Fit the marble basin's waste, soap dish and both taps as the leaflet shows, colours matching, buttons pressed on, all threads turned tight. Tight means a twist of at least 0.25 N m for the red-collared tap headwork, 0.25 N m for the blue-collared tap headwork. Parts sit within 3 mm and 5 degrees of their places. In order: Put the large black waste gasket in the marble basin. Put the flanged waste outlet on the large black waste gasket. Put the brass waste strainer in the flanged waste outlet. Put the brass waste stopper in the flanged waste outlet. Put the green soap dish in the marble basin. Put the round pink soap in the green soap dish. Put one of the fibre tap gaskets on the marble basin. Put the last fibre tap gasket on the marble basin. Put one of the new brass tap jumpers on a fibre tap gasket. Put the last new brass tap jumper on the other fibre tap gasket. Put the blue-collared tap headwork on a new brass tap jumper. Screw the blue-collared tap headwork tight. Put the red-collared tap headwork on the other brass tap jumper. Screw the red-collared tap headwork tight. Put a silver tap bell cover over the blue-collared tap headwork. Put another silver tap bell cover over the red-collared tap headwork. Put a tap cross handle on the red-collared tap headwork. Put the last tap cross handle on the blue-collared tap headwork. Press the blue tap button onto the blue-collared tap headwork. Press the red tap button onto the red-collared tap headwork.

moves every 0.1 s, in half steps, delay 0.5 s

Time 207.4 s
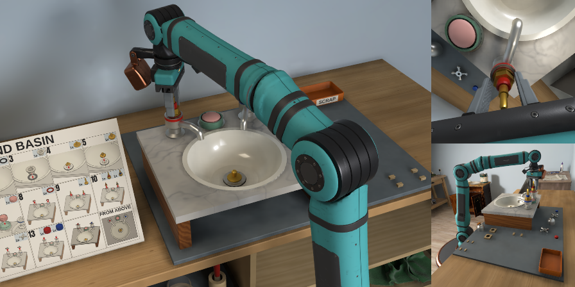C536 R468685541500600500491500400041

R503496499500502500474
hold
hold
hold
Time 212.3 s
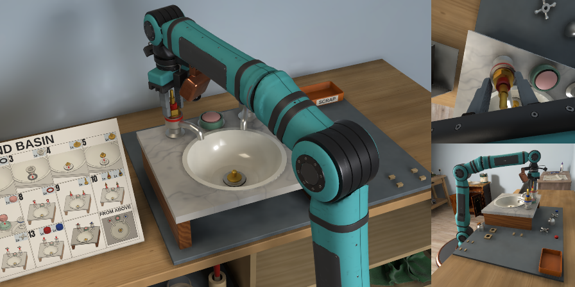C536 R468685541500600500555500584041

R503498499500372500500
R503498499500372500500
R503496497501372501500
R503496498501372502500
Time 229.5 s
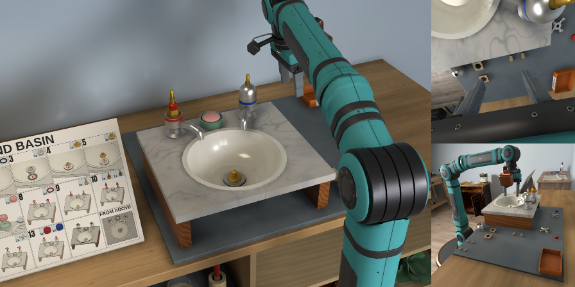C536 R547677547514599505464500593065

R570568411499500504500
R570570411
R564578417499500502500
R556586427
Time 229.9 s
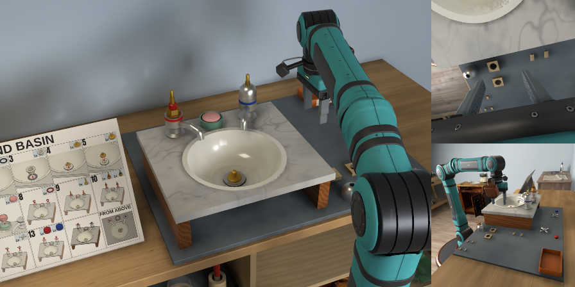C536 R560688532504600502464500593065

R542586445
R525578467498500499500
R512556485
R502532494
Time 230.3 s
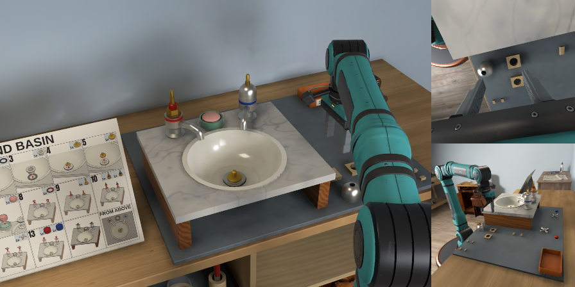C536 R573700517501600501465499593065

R501510498
hold
hold
hold
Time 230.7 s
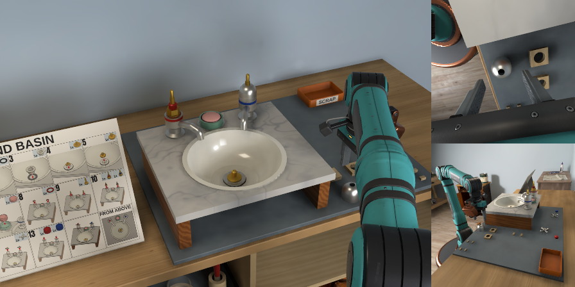C536 R581715506500600501465499594065

R500520500
R500540500
R500560500
R499560497
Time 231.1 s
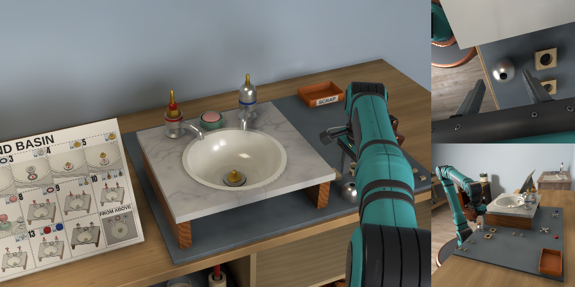C536 R581719506500600500465500594065

R499544497
R499524497
R501506498502500501500
R501500498
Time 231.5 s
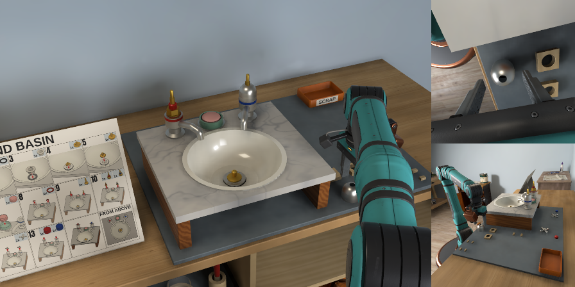C536 R581724506500600500465500594065

hold
hold
R501498498500500500477
hold
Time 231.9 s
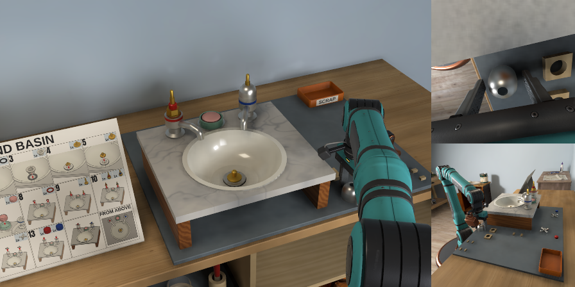C536 R581730506500600500465500594065

hold
hold
hold
R501498498500500500495
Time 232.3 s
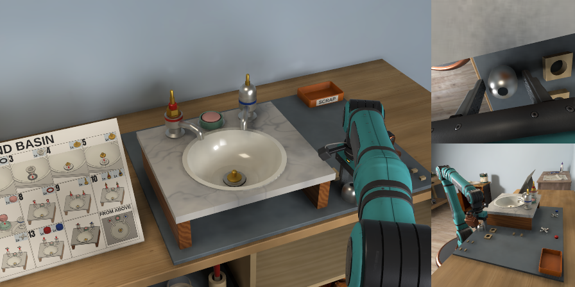C536 R581730506500600500465500594055

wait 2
R498476499
R498450499
R492414503
R485390505
R469378514
R454376521
R437386532
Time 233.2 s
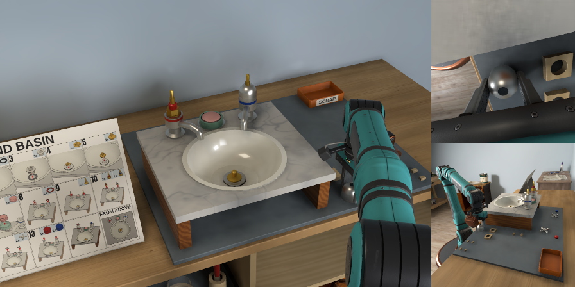C536 R581730506500600500465500593047

R424396537
R410412545
R401422548
R392432549
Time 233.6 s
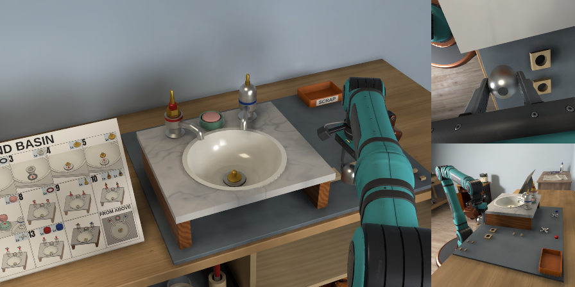C536 R578711508500600501465500594047

R388436547
R385438544
R384440541
R380444540
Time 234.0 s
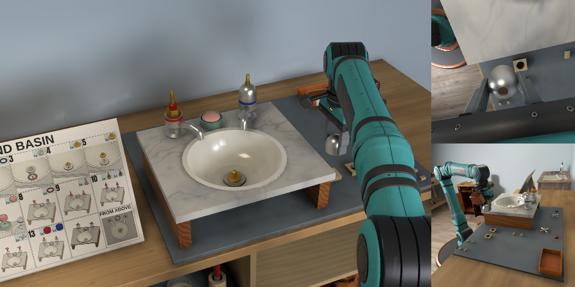C536 R567695513501600500465500593047

R380444536
R376446534
R377446530
R375448530
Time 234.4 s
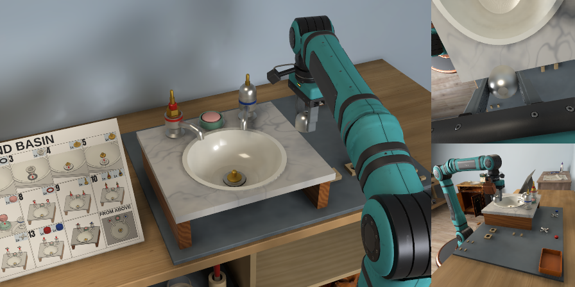C536 R548684522501600500464500593047

R374450527
R375454525
R373456524
R373460525
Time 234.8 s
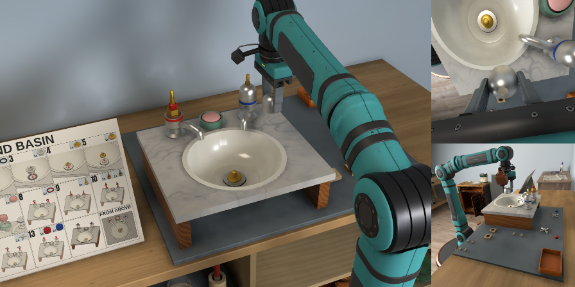C536 R528675529501600500464500593047

R371464524
R369478523
R374496523
R393524517
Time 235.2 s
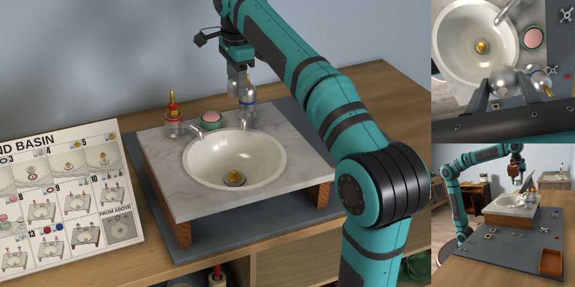C536 R504665534501600500464500593047

R422546513
R457558505
R485558501
R499556497
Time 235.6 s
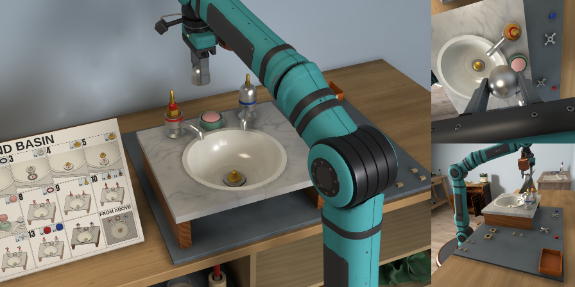C536 R481660539501600500465500593047

R503558497
R503558499
R503556499
R503536499
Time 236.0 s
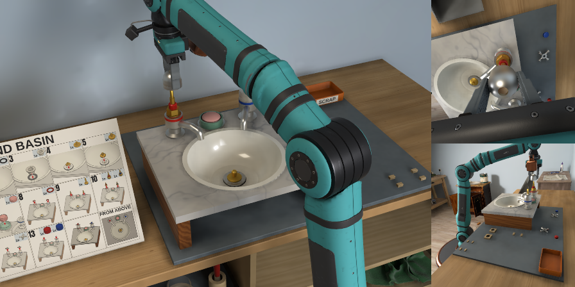C536 R468667541500600500464500593047

hold
R503502499
hold
hold
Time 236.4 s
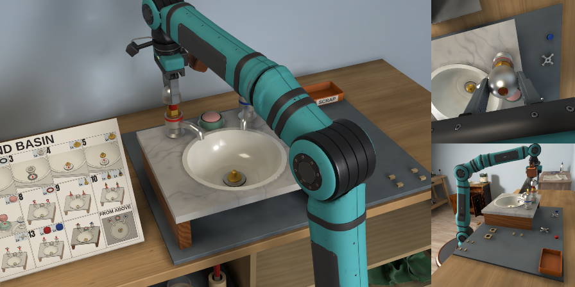C536 R468677541500600500464500593047

hold
hold
hold
R503496497
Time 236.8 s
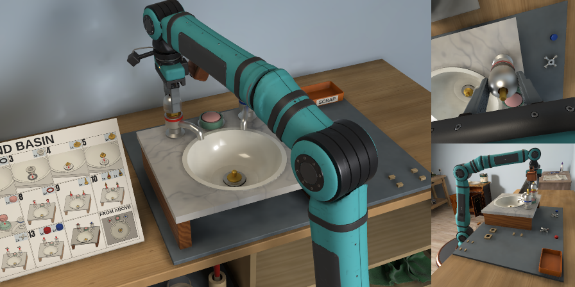C536 R468682541500600500464500593047

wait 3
R504498500
R504502500
R504506500
R503508499
R503508499
R503508499
R503508499
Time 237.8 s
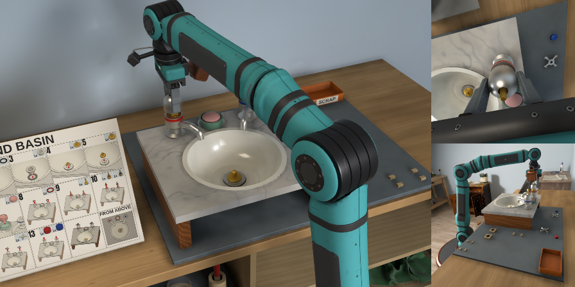C536 R468682541500600500464500593047

R503508497
R503506499
R503504499
hold
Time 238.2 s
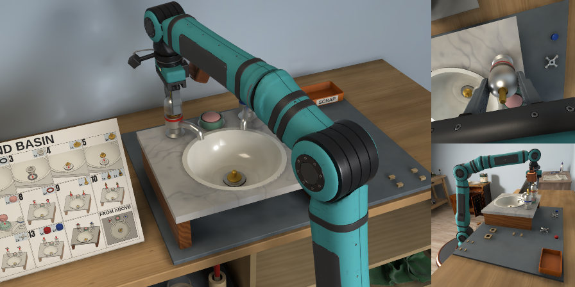C536 R468684541500600500464500593047

R503500499
hold
hold
R503500499500500500511
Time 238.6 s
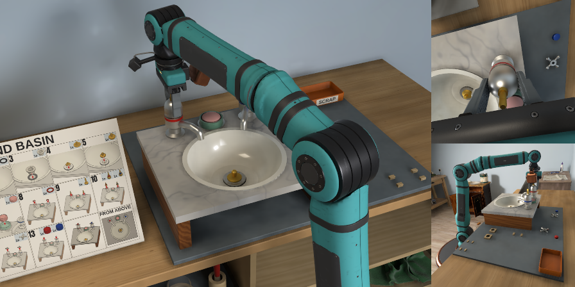C536 R468686541500600500464500593047

hold
hold
R501496496
R501484496
R503462497
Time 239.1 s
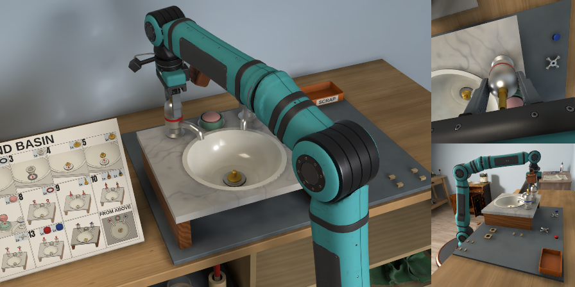C536 R468686541500600500464500593053

R503442499
R504430500
R515434512500502500494
R535448531
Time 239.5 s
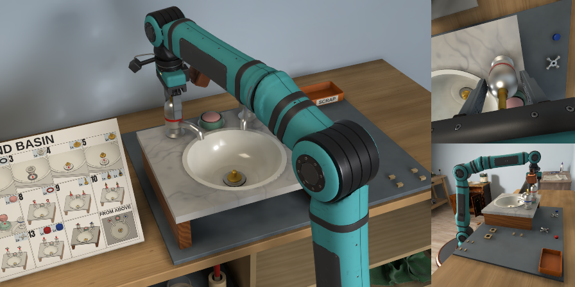C536 R468686541500600500464500593058

R548476554500504500500
R547512575500504500500
R532544586500506500500
R516570593
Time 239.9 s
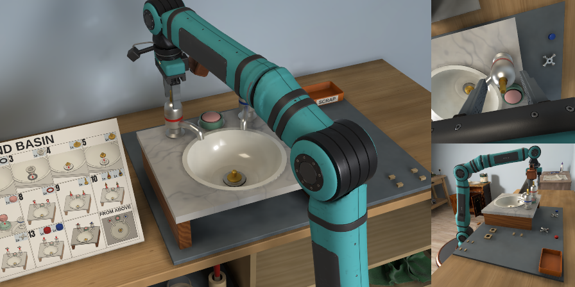C536 R468677541500600500465500593058

R502584590500504500500
R496590587500504500500
R488592585502504501500
R485594584502504501500
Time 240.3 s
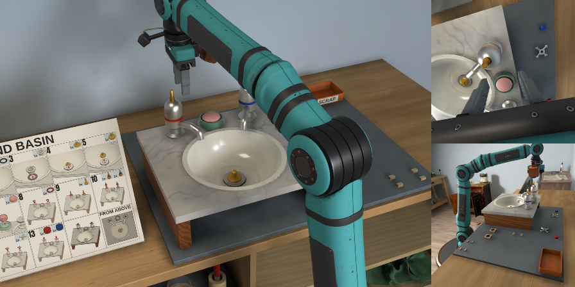C536 R475674551500600500467500594052

R481596578
R479600573500502500500
R477602566500502500500
R480604557
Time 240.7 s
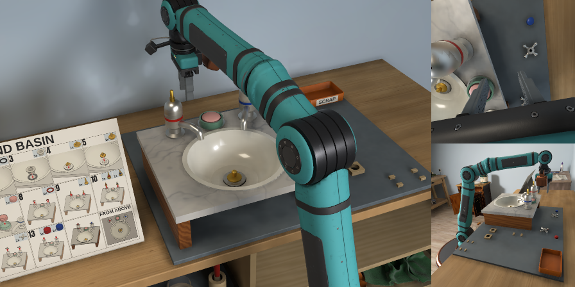C536 R475689566500600500469500595052

R485596541502502501500
R493580523
R498554508
R502528501
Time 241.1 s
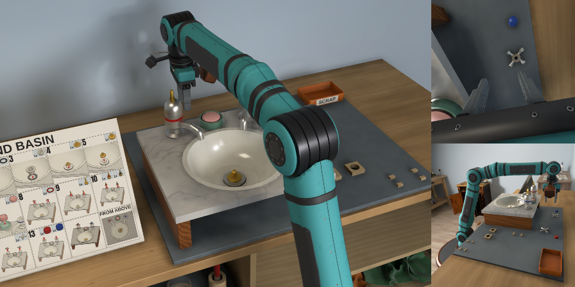C536 R472706580500600500470500596052

hold
R502500499
hold
hold
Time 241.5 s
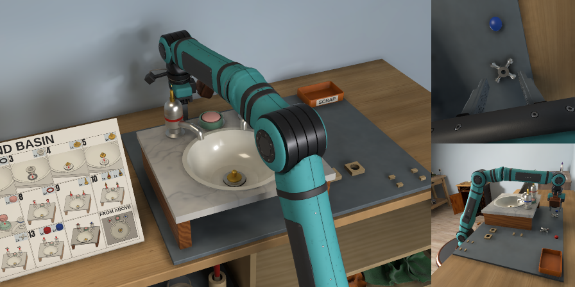C536 R469722587500600500471500596052

hold
R502508499
R502520499
R501530498
R501530498
R501522498500500500500
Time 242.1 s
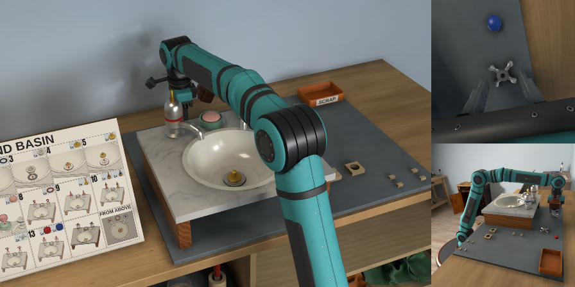C536 R469725587500600500471500596052

R502512499
R502504499
hold
R502498499500500500480
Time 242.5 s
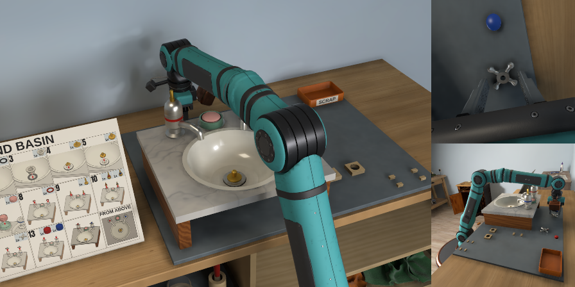C536 R469729587500600500472500596052

hold
hold
hold
hold
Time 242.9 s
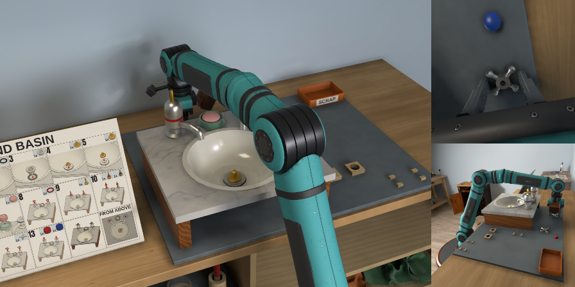C536 R469732587500600500472500596052

hold
R503476497500498500500
R502452494500496500500
R500420485500488500500
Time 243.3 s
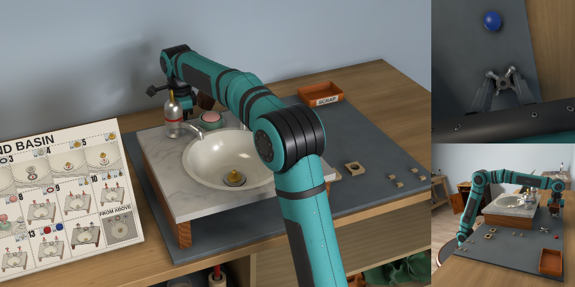C536 R469732587500600500471500596035

R499400475500478500500
R499386464500470500500
R499380455500464500500
R499378450500462500500
R499378446500460500500
R500382443500460500500
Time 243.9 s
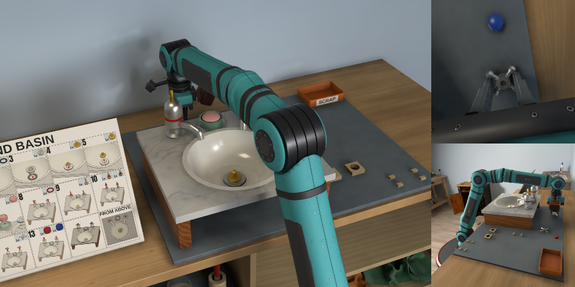C536 R469726586500600500469500595035

R500382441500462500500
R500384438499462502500
R501384436499462502500
R503386432499460501500
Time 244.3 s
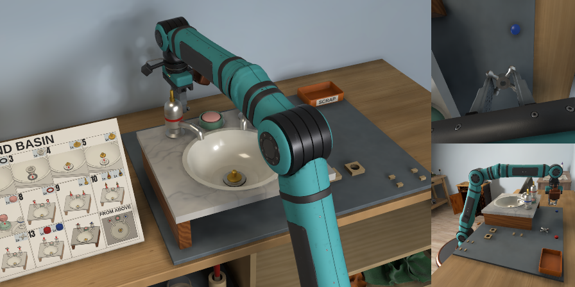C536 R469706580500600500451500587034

R502390428500460500500
R502402416500462500500
R501416409500464500500
R502452402500470500500
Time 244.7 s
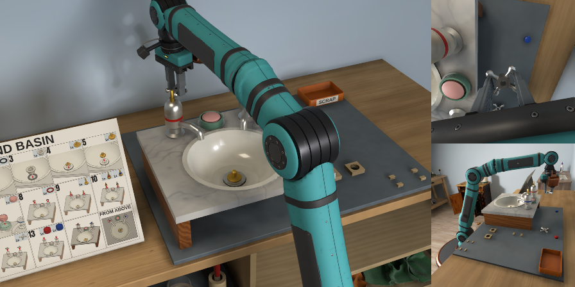C536 R468686570500600500432500574034

R503486405500476500500
R503522430500484500500
R505538460
R502534486
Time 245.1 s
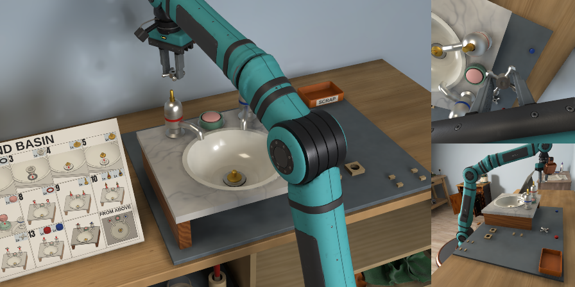C536 R468668558500600500417500556034

hold
hold
hold
hold
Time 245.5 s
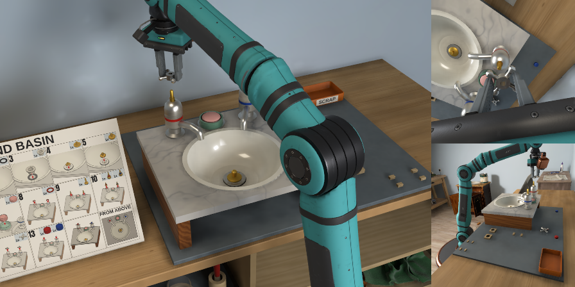C536 R468663542500600501409500542034

R504498498
R504500498
R504502498
hold
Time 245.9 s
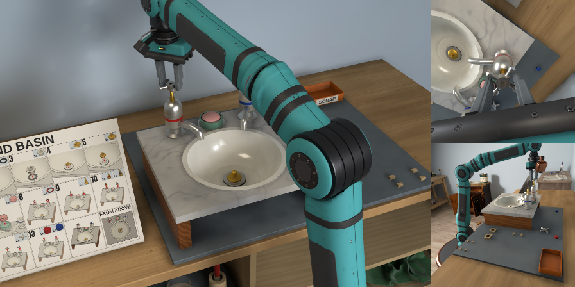C536 R468668541500600500409500541034

R502500499
R502500499
R502502499
hold
R504502498
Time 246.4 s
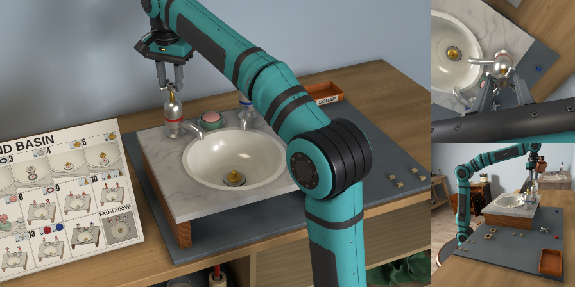C536 R468669541500600500409500541034

hold
R503502497
R501504497
R501508497
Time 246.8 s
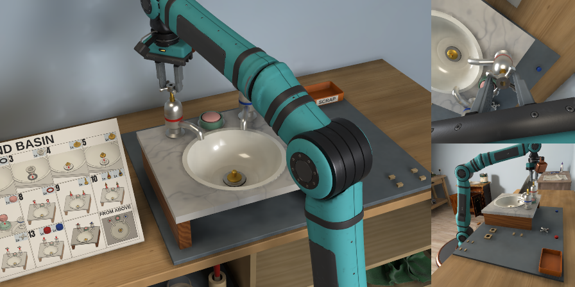C536 R468669541500600500409500541034

R504510498
R504510498
R504508498
R502508499
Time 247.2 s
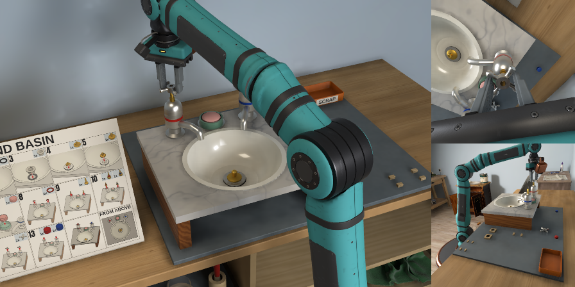C536 R468670541500600500409500541034

R502508499
R502510499
R504508498
R504506498
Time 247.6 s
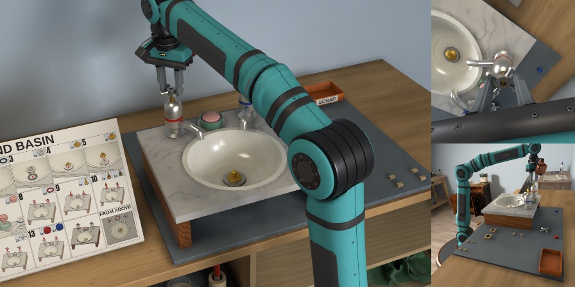C536 R468672541500600500409500541034

R504502498
hold
hold
R501498497501500502512
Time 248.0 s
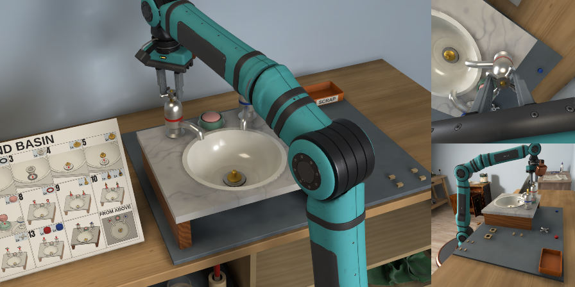C536 R468674541500600500409500541034

hold
hold
R504498498
R504486500
R504462500498500501500
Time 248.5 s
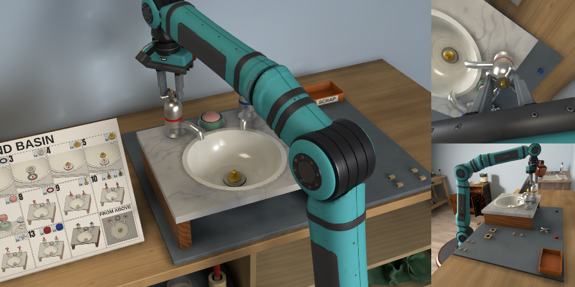C536 R468675541500600500409500541034

R515444513496502502532
R532440536495502502500
R554460561493504503500
R572490579493504503500
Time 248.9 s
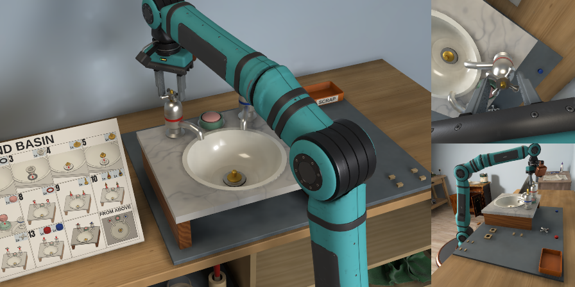C536 R468675541500600501409499541046

R580522587495504503500
R582544585496502502500
R582558583
R579566582
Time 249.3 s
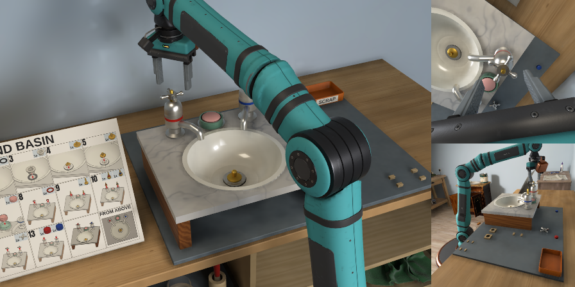C536 R472666546498600498409499542078

R578570578500502500500
R577574576
R576578574
R576578572500500500500
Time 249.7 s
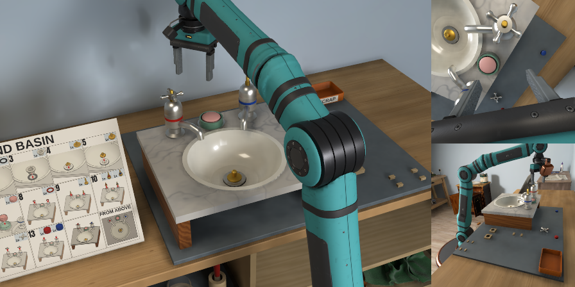C536 R484671559497600495410499544078

R576580567498502501500
R576584563
R575590557496504502500
R572594549493504504500
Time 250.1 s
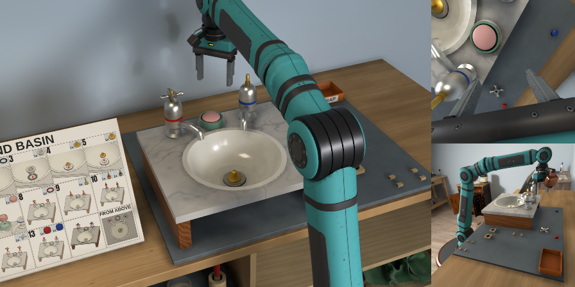C536 R497683573496600494410499544078

R568598542491506505500
R563600535490506503500
R552592525493506504500
R533580514
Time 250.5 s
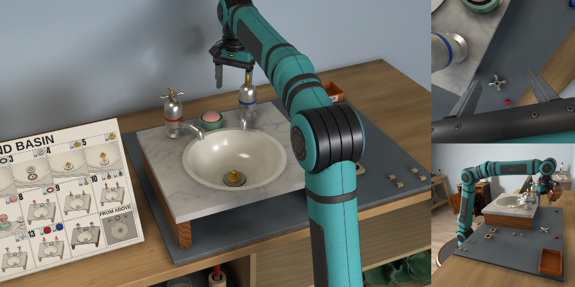C536 R509698585496600493411499545078

R516556505498502501500
hold
R499508498
hold
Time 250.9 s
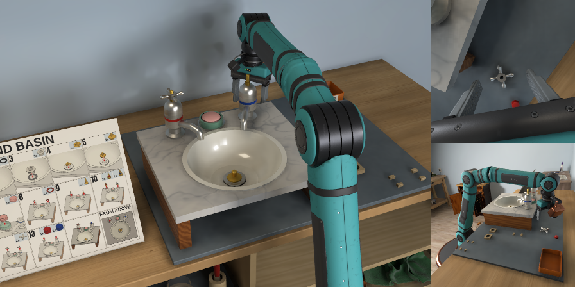C536 R521715592493599488412500548078

hold
hold
R499498498
R496498497
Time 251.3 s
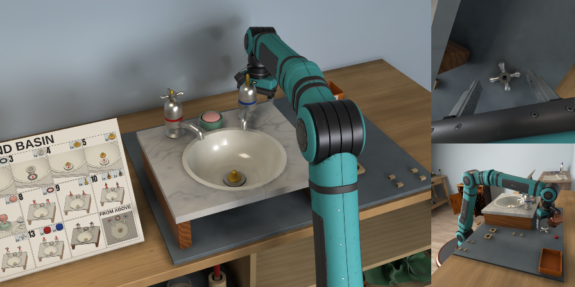C536 R524724593492599486413500549078

hold
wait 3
R502510499500498500500
R502522499500496500500
R502532499
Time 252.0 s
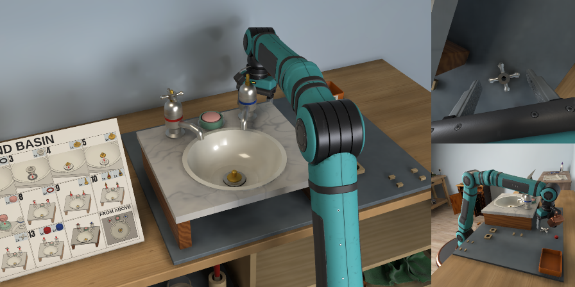C536 R524725593492599486413500549078

R499532498
R499522498
R499514498
hold
hold
